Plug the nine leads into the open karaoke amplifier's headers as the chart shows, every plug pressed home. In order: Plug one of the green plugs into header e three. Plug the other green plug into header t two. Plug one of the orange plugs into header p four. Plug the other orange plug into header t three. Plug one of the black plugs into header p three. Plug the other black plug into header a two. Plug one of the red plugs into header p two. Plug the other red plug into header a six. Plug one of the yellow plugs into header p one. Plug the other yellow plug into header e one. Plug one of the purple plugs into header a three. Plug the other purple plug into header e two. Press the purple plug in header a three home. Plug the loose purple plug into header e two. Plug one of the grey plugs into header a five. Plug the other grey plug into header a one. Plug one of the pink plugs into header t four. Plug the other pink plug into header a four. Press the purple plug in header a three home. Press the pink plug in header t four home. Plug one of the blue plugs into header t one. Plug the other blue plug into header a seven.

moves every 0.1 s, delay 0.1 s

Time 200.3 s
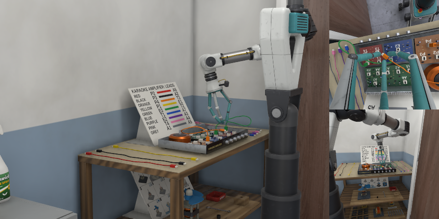C509 R574607827529596495408526471023t500482699i516509700m485509699e641517813

R491516506495499480500
R487515507496499481500
R486513507497499484500
R490508504498499490500m500502501
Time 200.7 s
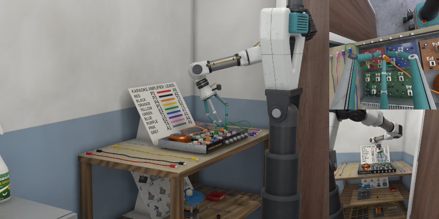C509 R574612828548587489415543468023t500482699i516509700m485508699e624523812

Rm499502501
R499501499500500498500m499503501
R501499499
hold
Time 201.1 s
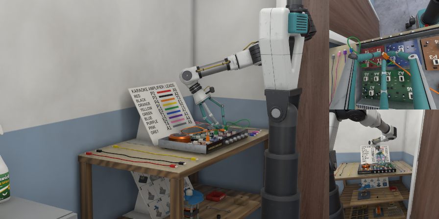C509 R572614829556582488420550467023t500482699i516509700m485508699e615526810

hold
Rm498503501
R500499498
Rm498503500
Rm498502500
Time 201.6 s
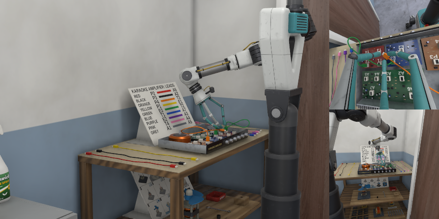C509 R572614830556582488420550467023t500482699i516509700m485509700e614526810

hold
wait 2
R499503497500499496500e485498497
R498507496500499493500e475500494
R497509496e476502493
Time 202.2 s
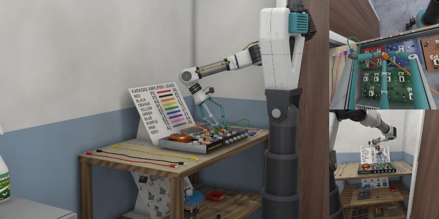C509 R572615829557581488421551467024t500482699i516509700m484509699e614526810

R498509496501500496500e483502495
R500507496
R501505496m498502501
hold
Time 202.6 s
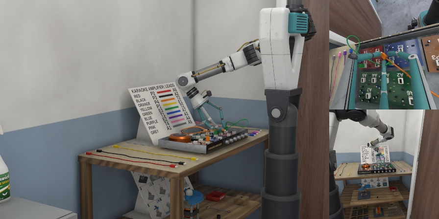C509 R571618828561578488423555467023t500482699i516509700m484508699e608526808

R500501498
Rm499503501
Rt500505500i495497500m504499500
Rm505499500
Rt500505500i495497500m505498500
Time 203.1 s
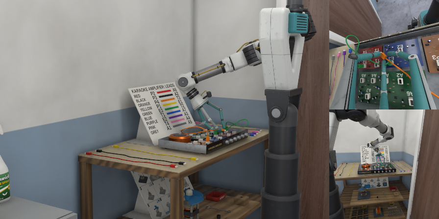C509 R571618828561578488423555467021t500483699i515508700m485508699e607526808

Rt500505500i499500499m500501500
Rt500505500i499500499
Rt500503499i493497498m506498499
Rt500507497i486492495m514494496
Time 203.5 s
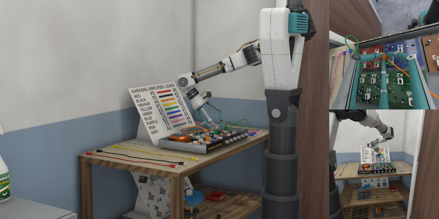C509 R571618828561578488423555467013t500490700i512507700m487506699e607526808

Rt500513494i479488491m520490492
R501497498t500513495i478489491m521491492
R502495498
R504492498
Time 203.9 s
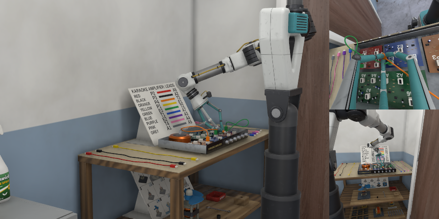C509 R571618828561578488423555467007t500494697i510504699m489503699e607526808

R506490498e504492504
R506489498e505490504
R505490498e502488504
R504492499e501491503
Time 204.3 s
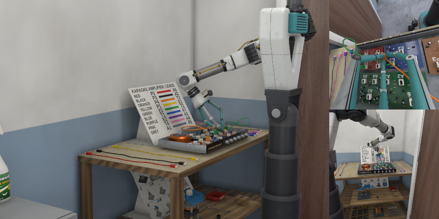C509 R572616828561578488423555467007t500494697i510505699m488503699e609524809

hold
hold
hold
hold
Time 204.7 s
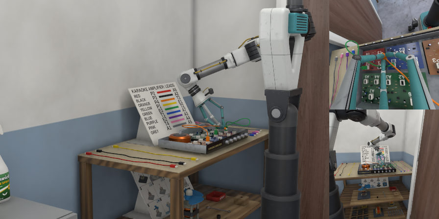C509 R573615828561578488423555467007t500494697i510505699m489503699e610521810

R502494499497498503500
R504490499495496507500t500509497i480490492m520492492
R507488501491493513500
R510489502488491517500
R512491503486489521500
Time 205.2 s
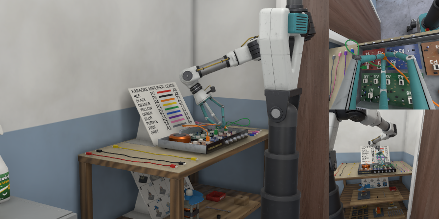C509 R574613828557581487422549462007t500494697i510505699m489503699e615519812

R512492503485488524500
R513494504486487526500
R513495504486486527500
R514496505487485527500
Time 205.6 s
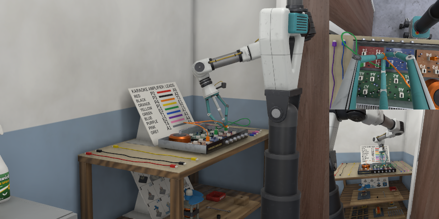C509 R576611829537591480419521446007t500494698i510505699m489503699e632516814

R513497505488485527500
R513498506490485527500i481490492m519492493
R513499507491485528500
R513500507492485529500
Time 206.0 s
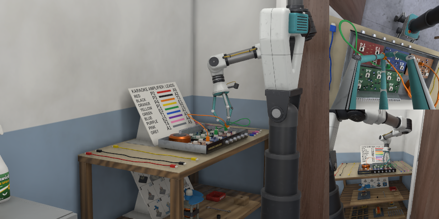C509 R579611831513595471428489432007t500494698i510505699m488503699e649513813

R513502507493486529500
R512504506495487526500
R511506505496489522500
R507509504498492516500
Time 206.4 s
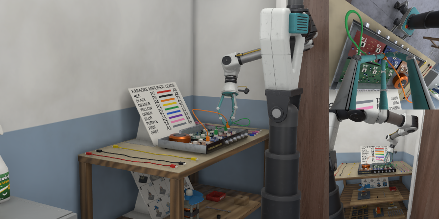C509 R581612833488592464447463423007t500494698i510505699m488503699e661510811

R504511502499495510500
R502509500500498505500
hold
hold
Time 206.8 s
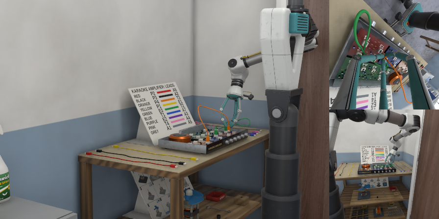C509 R582615834478589461459455421007t500494698i510505699m488503699e664511810

hold
hold
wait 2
R501500499499502500500t500507497i483491493m517494493
R501502499499505499500t500506498i485492494m516495494
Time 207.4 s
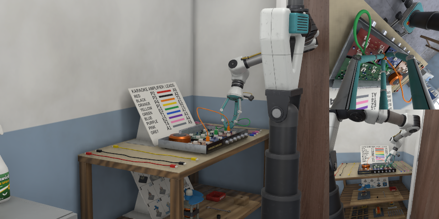C509 R582616834477589461459455421007t500494698i510505699m488503699e664511810

R501504499m515496495
R500504499499503499500t500505498i486493495m514496495
R500504498m513496495
R500503498501500499500i487494495
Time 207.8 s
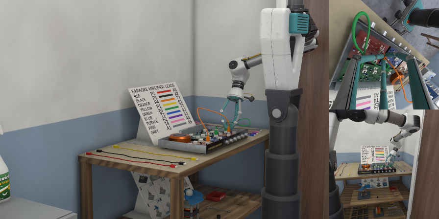C509 R583617834477589461456454423007t500493698i510504700m488503699e664511810

R500501497506500496500t500504499
R499499496513500492500t500503499e503493500
R498498495518500489500
R498498494520500487500m512495496
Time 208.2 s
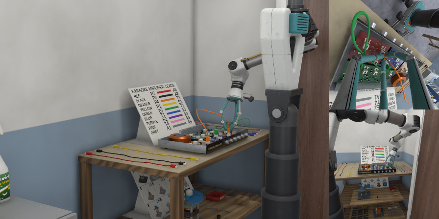C509 R583618834480591465454459421007t500494697i510504700m488504699e664511810

R497498494520500487500
R497499494520500488500m512496496
R498499495515500491500i488495496
hold
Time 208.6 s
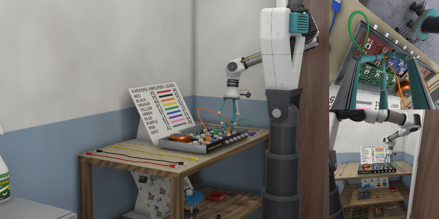C509 R583618834494599485450484415007t500494697i510504699m488504699e665509810

R500500498
hold
hold
Ri487496496
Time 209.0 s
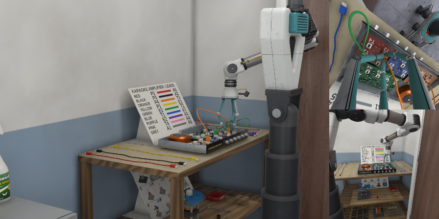C509 R582618834498600493450493414007t500495697i510503699m488504699e664510810

hold
Rt500506498i484494494m516494494
R502500500500502500500t500513495i475489489m525489489
R502500500500503500500t500517493i469486485m530486486
Rm531486486
R502501500
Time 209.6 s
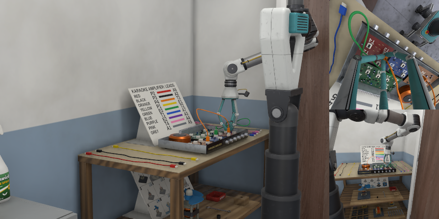C509 R582618834498600493448493415004t500497696i510503699m489503699e664510810

Rt500514494i469486485
R502501500
R502501500
R502502500
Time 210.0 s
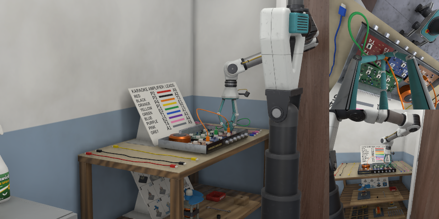C509 R583618834497600493447492415004t500497696i510503699m489503699e664510810

hold
Ri468486485m531488486
R501501499
hold
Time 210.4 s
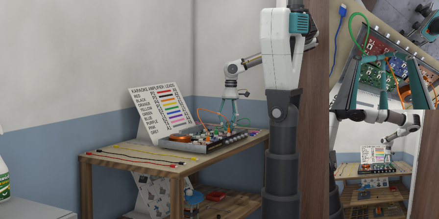C509 R583618835497600493447492415004t500498696i510503699m489503699e664510810

hold
R501499499t500512495i470488486m530490487
R501495499t500510496i473489488m527492489
R501487498t500508497i475491489m525493490
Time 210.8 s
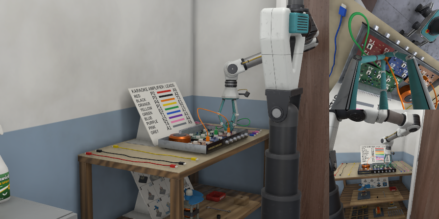C509 R583618835498600493447492415004t500498696i510503699m489503699e664510810

R499478496501499500500t500507497i476492490m524493490
R493469485501493502500t500506498i477492491m523494491
R485463473501485503500i477493491m523495492
R477464460501477505500t500505498i478493491m522495492
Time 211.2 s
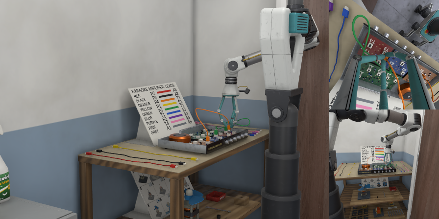C509 R582613834497600493449493414004t500497696i510503699m489503699e666508809

R471468452501472506500i478494491
R466475449502469507500t500505498m522496492
R462480450502467508500i478494492
R459485453503466508500t500504499
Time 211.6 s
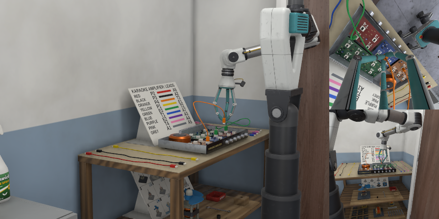C509 R573603820493600494475492403004t500497696i510504699m489504699e666507809

R457488455503465508500e477504507
R456491456504465508500e473506507
R453493458505466509500
R451496461505466509500
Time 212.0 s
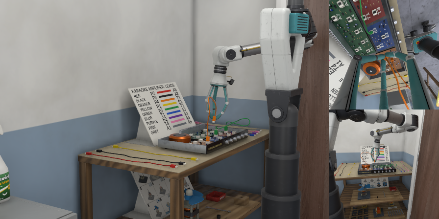C509 R559599806487599494514495401005t500497697i510504699m489504699e658509812

R448498463506467510500
R446500466506467510500
R443502468507468510500
R441503471508468510500i478495491
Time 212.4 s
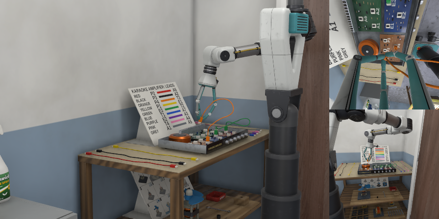C509 R542598795480598493550505413005t500497697i510504700m489504699e646513814

R440505473509469510500e455512499
R439507473509470511500
R438509474510471511500t500503499i478495492
R437512475510473511500
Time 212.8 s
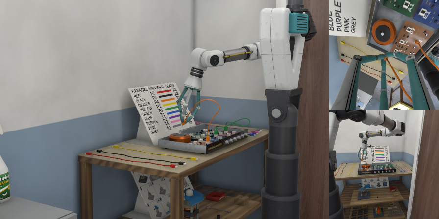C509 R522600786472596494576518437005t500497697i510504699m489504699e630518814

R437514475510474511500m522496492
R437516476510475512500
R437518476511476512500
R437521477511478512500
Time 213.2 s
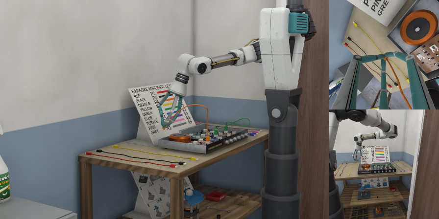C509 R500604779463593494588533465005t500497697i510504699m489504699e613523810

R437524479511479511500
R438528481510481511500
R441531484510483510500
R449532488508487509500m522497492
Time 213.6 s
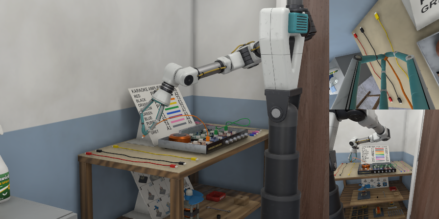C509 R479612773454588494588546492005t500497697i510504699m489504699e598529804

R460533492506491507500
R475530496504495505500
R488524498
R497515499
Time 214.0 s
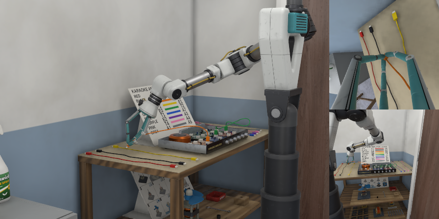C509 R463623770448585494585553507005t500497697i510504700m489504699e587536796

Rt500502499
hold
hold
Ri477496491
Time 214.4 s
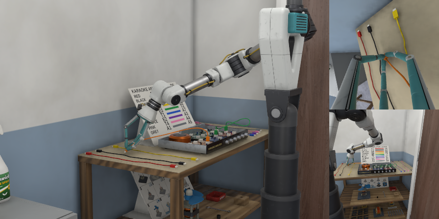C509 R462627770447584495584554508005t500496697i510504700m489504699e587538794

hold
hold
R500500499t500501500i488498497m511498497
Rt500499500i500499500m501500500
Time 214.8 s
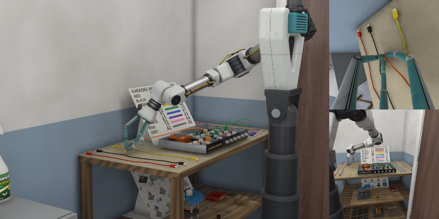C509 R462627770446584495584554508005t500496697i510504699m489504699e587538794

Ri501500500m499501500
R500500498t500498500i501501500
Rt500499500
hold
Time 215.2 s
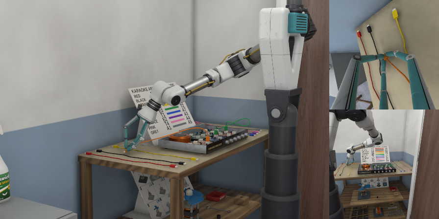C509 R462627770447584495584554508009t500495697i512505700m487505700e587538794

Ri499500499
hold
hold
hold
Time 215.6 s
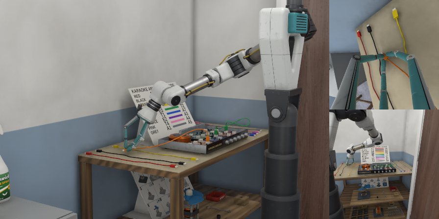C509 R462627770447584495584554508009t500494697i512505700m487505700e586538794

hold
R501501499m501500499
R501503499
R501505499
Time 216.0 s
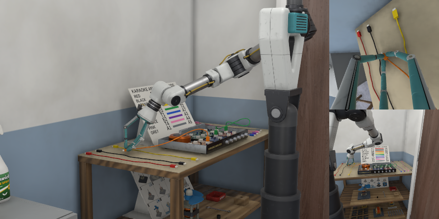C509 R462627770447584495584554508009t500494697i512505699m487505699e586538794

R500505498t500497500i501501500m498501500
Rt500492501i504504500m496504500
Rt500490502m496504500
R501500499i502503500m499502501
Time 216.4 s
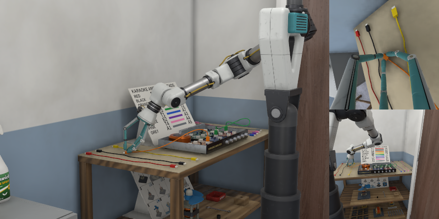C509 R462629770447584495584554508018t500489698i515507699m484508699e586539793

R501499499t500496501i500501500
R501495499
R500491499501499499500m501500500
R496489501502499492500t500499501
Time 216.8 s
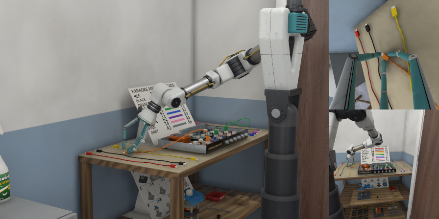C509 R462629770447584495584554508023t500483699i516509700m484509700e586539793

R492490503502499485500
R488491503503500479500
R487492502503500476500
R488492502503499475500
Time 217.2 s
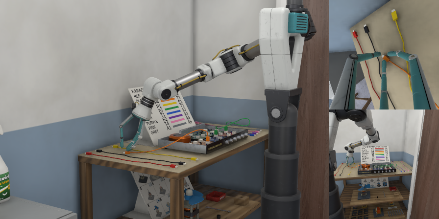C509 R461627772460592496591540509024t500482700i516509700m484509700e578533791

R489491502503499476500
R493492500502499482500
hold
hold
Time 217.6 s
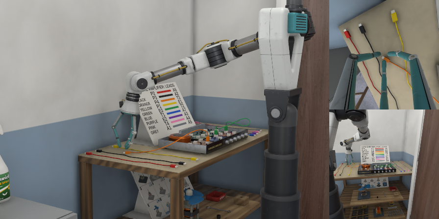C509 R459625773484599498598517511024t500482700i516509700m484509700e560527777

hold
R501499499
hold
hold
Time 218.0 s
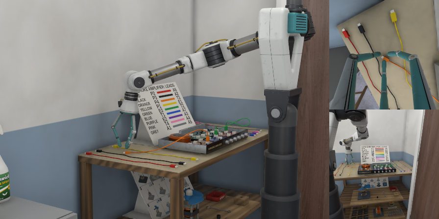C509 R459625773485599498598515511024t500482700i516509700m484509700e558526774

hold
hold
R504501496
R507503493499500499500
R510506490
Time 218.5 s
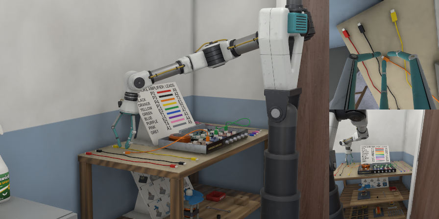C509 R459625772485599498598515511024t500482700i516509700m484509700e558526774

R510506490499501499500
R507508493
R504510496
R502510498
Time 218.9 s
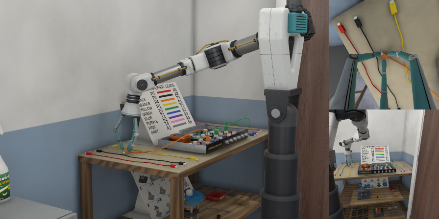C509 R462628770486599497598514510024t500482700i516509700m484509700e560528776

R501508498
hold
hold
hold
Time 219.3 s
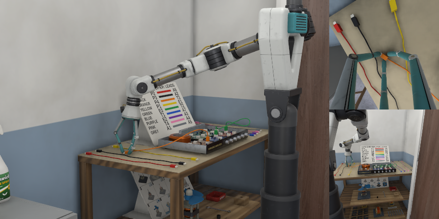C509 R462631770486599497599514510024t500482700i516509699m484509700e560529774

Rt500500499
hold
Rt500501499
Rt500501500
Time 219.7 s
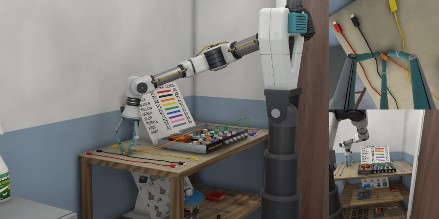C509 R462631770486599497599514510024t500482699i516509699m484509700e560529774

hold
R501499499500500499500
R500500499499500496500e486497484
R499500499499500494500e482491477
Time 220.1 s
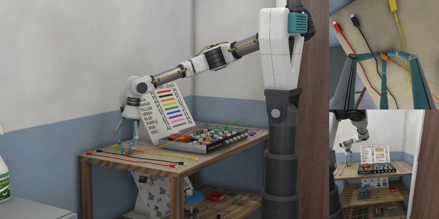C509 R462631770487599497599513510023t500482699i516509699m484509700e560529774

hold
hold
hold
hold
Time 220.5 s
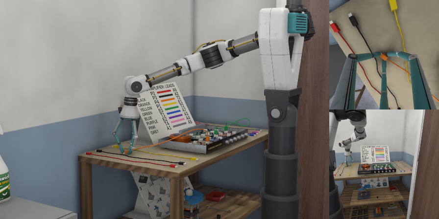C509 R462631770492600496599509510023t500482699i516509699m485509700e555527769

hold
Rt500502501i499500501m502499500
Rt500505500i496498500m505497500
Rt500505500
Rt500505500i495497500
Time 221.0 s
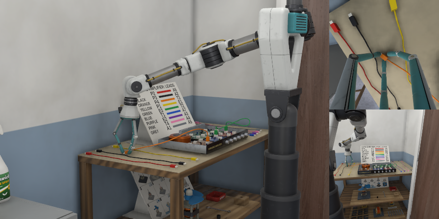C509 R462631770492600496599509510020t500483700i515509700m487507700e555527769

Rt500506498i493496498m507496497
Rt500512495i486492494m515492493
Rt500517493i479488490m522488490
R501497499
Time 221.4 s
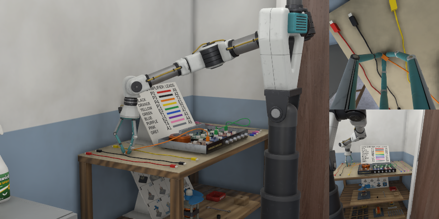C509 R462631770492600496599509510013t500488699i512506699m489506699e555527769

R501493499i480491492
R502485499t500514495
R501478498
R502480498e501487508
